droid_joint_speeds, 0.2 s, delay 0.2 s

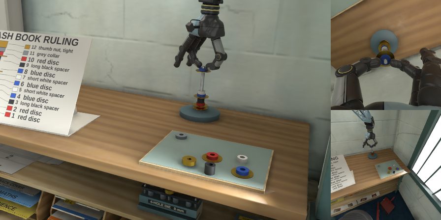R joints 34 59 24 66 -20 60 -93, 853 -310 174, 1 4 -100, 13 99 4, 21, tips 0 -24 158, 30 98 175, 0 20 160, -30 95 176. Torso joints 660. Base. Camera -73 -927 385, 73 61 -32, 65 -76 5

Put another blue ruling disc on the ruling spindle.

[-0.02, 0.15, -0.04, -0.01, -0.03, -0.15, 0.01, 0.96, 0.000, 0.000, 0.000, 0.000, 0.000, 0.000, 0.000, 0.000, 0.000, 0.000, 0.000, 0.000, 0.000, 0.000, 0.000, 0.00]
